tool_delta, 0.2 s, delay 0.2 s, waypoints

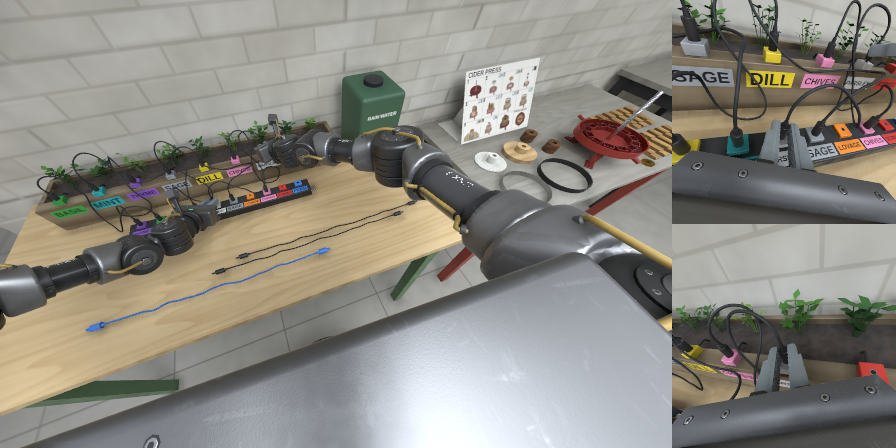R -253 492 663, -60 42 69, 76 0 66, 12. L -413 570 479, -1 42 91, 100 1 1, 12. Base. Camera 634, 0 83 56, 100 0 0

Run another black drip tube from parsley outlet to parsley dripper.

R472502516500494499488 L473497513500494500488 B500500499
